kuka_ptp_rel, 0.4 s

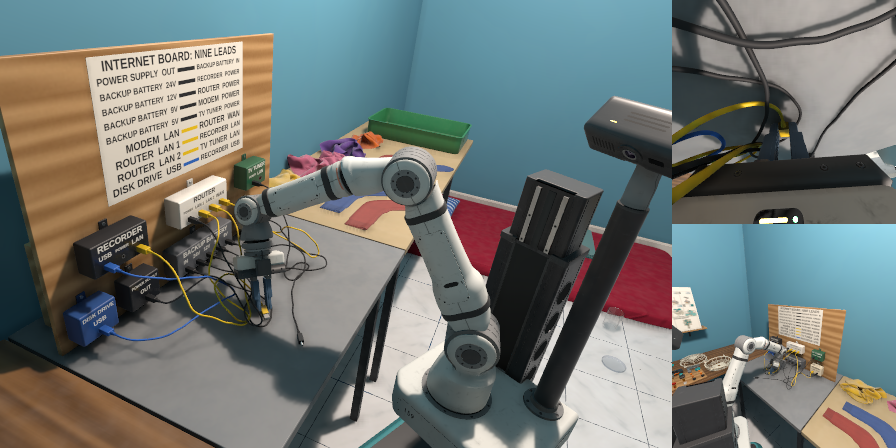R joints 58 25 96 19 77 -140, 371 -368 780, 12 40 -91, -97 26 -1, 14. Torso joints 225. Base. Camera 833 341 1457, -61 -64 -47, -76 64 10

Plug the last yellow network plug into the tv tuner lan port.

PTP_REL {A1 2.34, A2 -4.32, A3 -0.07, A4 1.78, A5 3.82, A6 6.14}
GRIP(0.0)
